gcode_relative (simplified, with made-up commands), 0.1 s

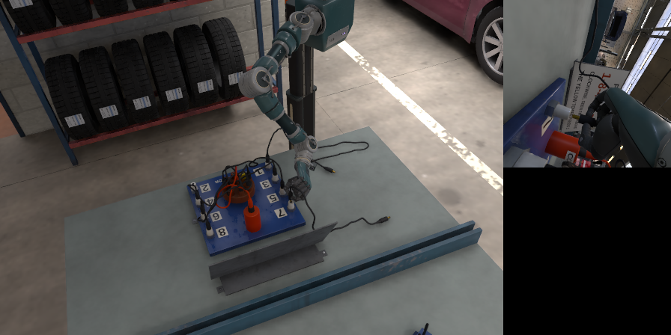R 412 -591 76, -9 -91 -40, 99 -13 6, 4, tips 17 33 106, 19 59 108, 6 45 63, -10 43 56, -22 42 51. Base. Camera 1241 -1347 1283, -59 43 -68, 65 75 -9

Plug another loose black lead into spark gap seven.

G91 G1 X-0.2 Y0.1 Z-2.3 A0.2 B0.0 C0.0 S0.0
